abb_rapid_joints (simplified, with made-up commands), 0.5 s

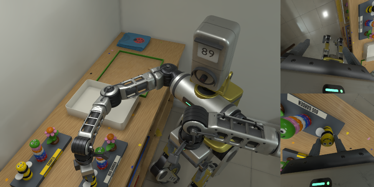R joints 84 16 -80 57 -99 93 -121, 575 -115 125, 0 0 -100, 33 95 0, 43. L joints 153 39 -120 100 137 -98 51, 359 186 400, 0 0 -100, 0 -100 0, 110. Torso joints 351. Base. Camera 707 410 1069, -44 -58 -69, -80 61 1
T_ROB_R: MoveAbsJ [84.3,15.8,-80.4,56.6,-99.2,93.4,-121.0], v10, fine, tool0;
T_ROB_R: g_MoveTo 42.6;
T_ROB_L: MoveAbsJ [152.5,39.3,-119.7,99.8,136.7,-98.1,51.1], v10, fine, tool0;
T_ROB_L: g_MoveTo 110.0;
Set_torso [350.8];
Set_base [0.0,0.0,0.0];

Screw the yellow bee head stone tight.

T_ROB_R: MoveAbsJ [82.7,15.2,-76.9,56.2,-102.3,95.3,-61.6], v30, fine, tool0;
T_ROB_R: g_MoveTo 34.7;
T_ROB_L: MoveAbsJ [152.6,39.3,-119.6,99.7,136.8,-98.1,51.1], v10, fine, tool0;
